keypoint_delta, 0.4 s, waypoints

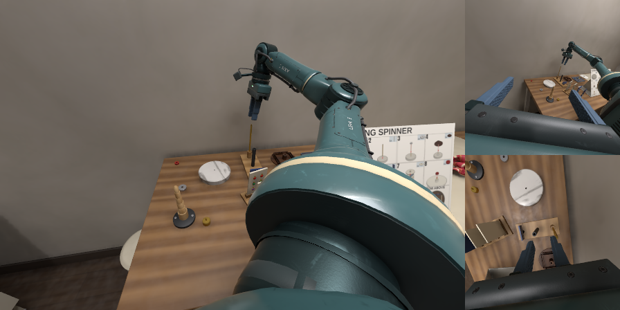R 81 233 619, -15 99 -6, -22 2 98, 32. L -422 69 -19, 33 14 93, 94 3 -34, 110. Base. Head -55 35. Camera 1336, 0 57 82, 100 0 0

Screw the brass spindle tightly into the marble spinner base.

R492523531533503513541501515 L500500500 B500500500 E501500
